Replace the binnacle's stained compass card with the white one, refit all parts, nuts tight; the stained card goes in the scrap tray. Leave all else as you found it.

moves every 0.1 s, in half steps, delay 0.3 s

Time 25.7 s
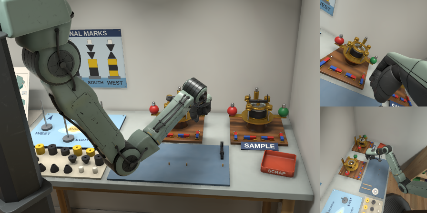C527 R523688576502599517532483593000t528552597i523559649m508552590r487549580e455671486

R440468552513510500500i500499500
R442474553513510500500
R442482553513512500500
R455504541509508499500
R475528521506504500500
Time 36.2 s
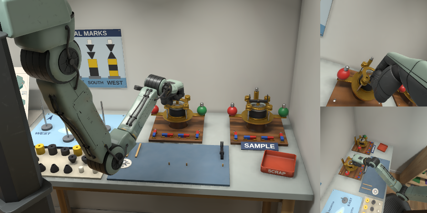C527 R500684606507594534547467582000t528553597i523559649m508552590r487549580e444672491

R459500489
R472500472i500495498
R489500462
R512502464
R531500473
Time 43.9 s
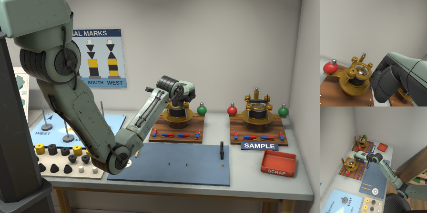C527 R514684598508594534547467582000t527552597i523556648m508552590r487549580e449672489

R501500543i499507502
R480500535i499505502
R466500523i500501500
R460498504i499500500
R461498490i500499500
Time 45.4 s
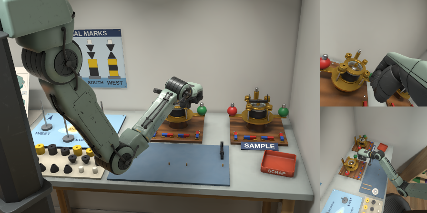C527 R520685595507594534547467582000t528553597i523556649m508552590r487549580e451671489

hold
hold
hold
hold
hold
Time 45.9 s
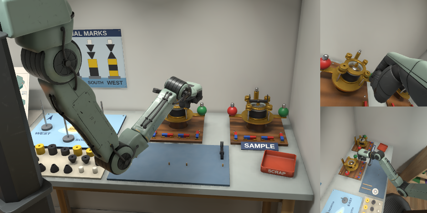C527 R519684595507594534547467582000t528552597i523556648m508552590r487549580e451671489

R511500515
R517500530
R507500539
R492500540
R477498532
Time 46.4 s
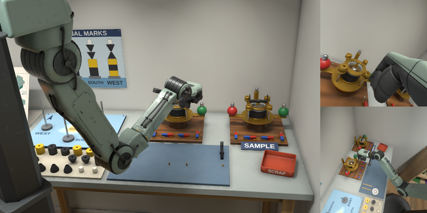C527 R520684597507594534547467582000t528552597i523556648m508552590r487549580e452671490

R464500521i500502501
R457500505
R455500489
R470500472i500496499
R491500462i500496499
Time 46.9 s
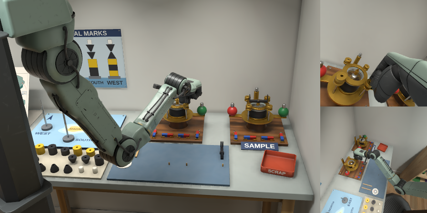C527 R517684605507594534547467582000t528553597i523561650m508552590r487549580e452669495

R513500464
R534500472
R544500495
R547500516i499502501
R526502533i499504501
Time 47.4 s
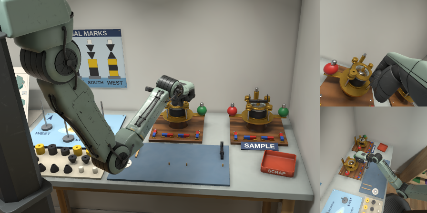C527 R513684599508594534547467582000t528553597i523556648m508552590r487549580e448672490

R499504542i499504501
R479502533i500501500
R468498518i500499500
R463498503
R461500490i500498499
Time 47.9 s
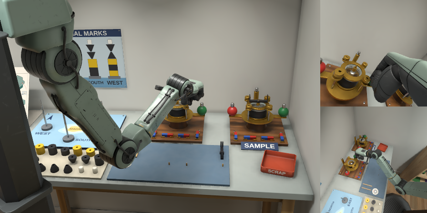C527 R521684603507594534547467582000t528553597i523560649m508552590r487549580e454669494

R473502475i501496499
R489498466i501496499
R501478481
R509466505
R526472540
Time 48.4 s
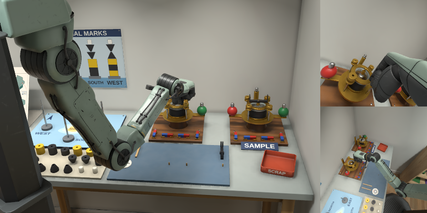C527 R512684602507594534547467582000t528553597i523558649m508552590r487549580e449671492

R539492566i499500500
R543506572
R539516562
R521526536
R506532513
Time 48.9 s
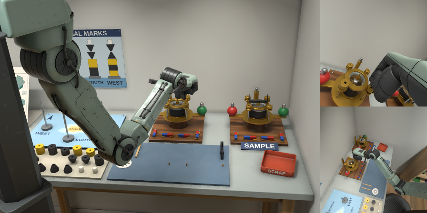C527 R518679610507594534547467582000t528553597i523557649m508552590r487549580e456665501

R499522502
hold
hold
hold
hold
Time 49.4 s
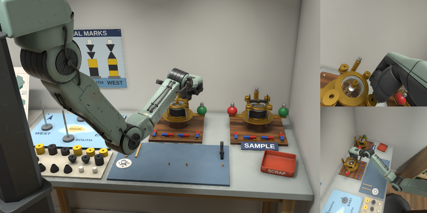C527 R522685616507594534547467582000t528553597i523558649m508552590r487549580e458664504

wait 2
R512500513
R519502529
R509500538
R492500538
R478498530
R467498520i500499500
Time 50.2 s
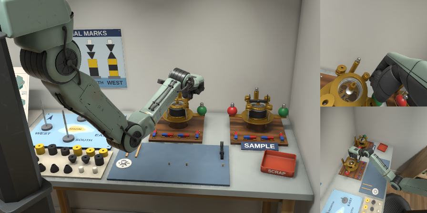C527 R524685619507594534547467582000t528553597i523558649m508552590r487549580e460662507

R460500504
R459500491i501495499
R470500472i501494498
R488500459i501494498
R512500462
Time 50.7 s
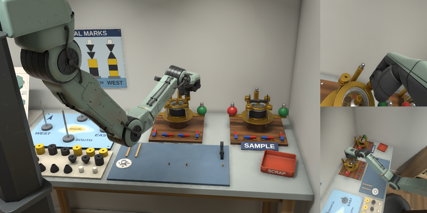C527 R518685626507594534547467582000t528553597i522562650m508552590r487549580e457661509

R532500471i501495498
R546500492i500498499
R547500516
R527500531i499504502
R499500538i499506503
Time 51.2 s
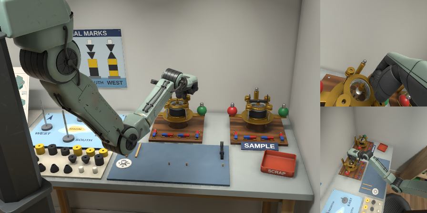C527 R519685618507594534547467582000t528553597i524552647m508552590r487549580e458663505

R477500534i499506503
R463500525i499505502
R454500508
R453500493
R472498472i500498499
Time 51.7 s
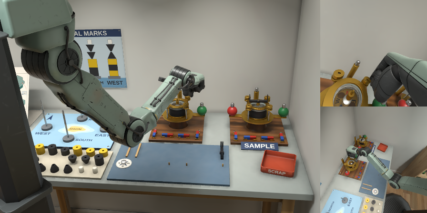C527 R524685624507594534547467582000t528553597i523559649m508552590r487549580e460660510

R491500460
R513500464i500498500
R537502471
R553502490i500499500
R555502514i500502500
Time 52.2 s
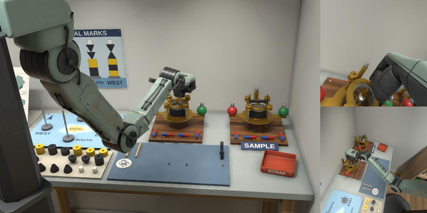C527 R514685622507594534547467582000t528553597i523560650m508552590r487549580e455664506

R530500533i499505502
R496502544i499504501
R478498535i499503501
R467498520
R457498505
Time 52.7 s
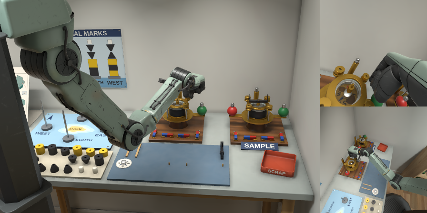C527 R525685622507594534547467582000t528552597i523556648m508552590r487549580e461660509

R455500494
R471500474
R489500462i501495499
R514498463i501496499
R534500472
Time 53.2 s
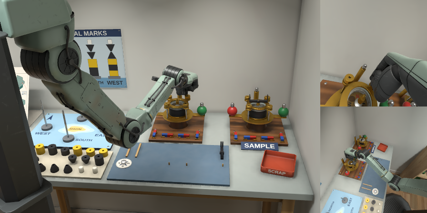C527 R517685626507594534547467582000t528553597i522562650m508552590r487549580e457661509

R550500493
R547500516i499500500
R528498534i498506502
R499500542i499506502
R478500535
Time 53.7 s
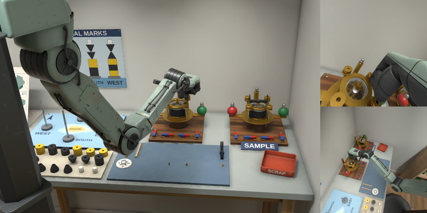C527 R522685618507594534547467582000t528552597i525550646m508552590r487549580e459662506

R466498523i499503501
R455498507
R454500491i500498499
R471500474
R489500462i500497499
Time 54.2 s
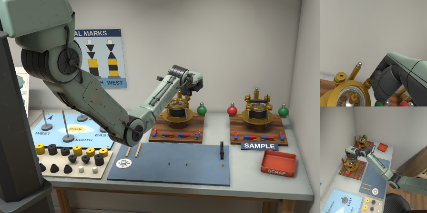C527 R521684626507594534547467582000t528553597i522562650m508552590r487549580e458660510

R512500464i501493498
R534500472
R553500490
R553500513i499502500
R526500533i499505501
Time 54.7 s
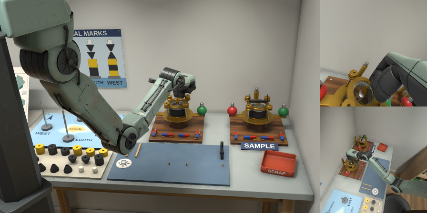C527 R516684619508594534547467582000t528553597i523556648m508552590r487549580e456664504

R495502543i499503501
R477500532i499502501
R464498521i499502501
R457498507
R453500493i501496499
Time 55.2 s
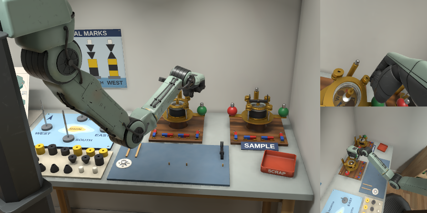C527 R525685623507594534547467582000t527552597i523557649m508552590r487549580e461660509

R468502466i501494498
R489500451i501494498
R525498456i500496499
R552500470
R539502487i500501500
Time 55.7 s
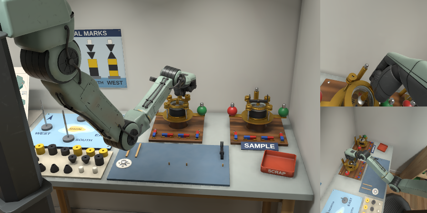C527 R515684623507594534547467582000t528553597i523559649m508552590r487549580e455663507

hold
hold
Ri500502501
hold
R502500501
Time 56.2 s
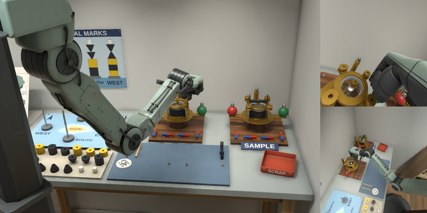C527 R522685616507594534547467582000t528552597i523556648m508552590r487549580e458664504

hold
R501500503
hold
hold
hold
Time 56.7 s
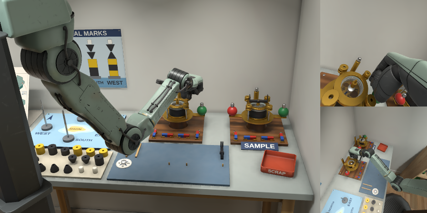C527 R522684616507594534547467582000t528553597i523558649m508552590r487549580e458664504

hold
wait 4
R499500497
hold
hold
hold
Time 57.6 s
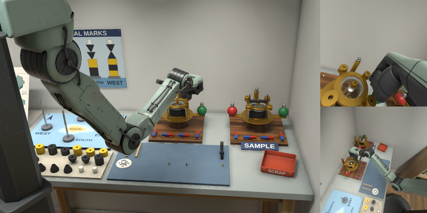C527 R523684617507594534547467582000t528553597i523558649m508552590r487549580e458664504

R510500514
R517500530
R509498538
R492500538
R477500532
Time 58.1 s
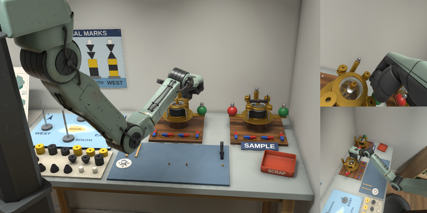C527 R524684619507594534547467582000t528553597i524557649m508552590r487549580e460662507

R467500520
R460500504i500497499
R457500490i500495498
R470500472i500494498
R488500459i501495498
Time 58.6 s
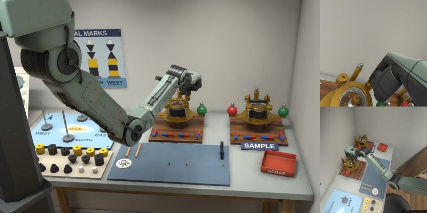C527 R521684626507594534547467582000t528553597i523562650m508552590r487549580e460660510

R512498462
R531500473
R544502495i500501501
R546502515
R529502532i499504501
